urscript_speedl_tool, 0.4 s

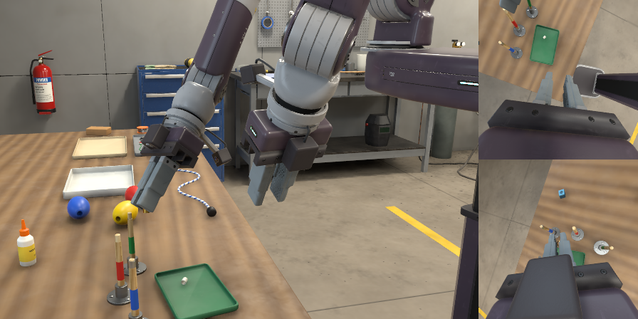R -146 256 684, -39 74 -55, -66 20 73, 9. L 39 209 601, -20 89 41, 90 0 44, 24. Camera 422, 0 27 96, 100 0 0

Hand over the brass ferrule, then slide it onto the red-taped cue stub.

speedl(in_tool([0.047, 0.063, 0.066, -0.23, 0.02, -0.37]), a=5) # right
rq_move(255) # right
speedl(in_tool([-0.035, 0.019, -0.039, 0.01, -0.26, 0.01]), a=5) # left
rq_move(189) # left
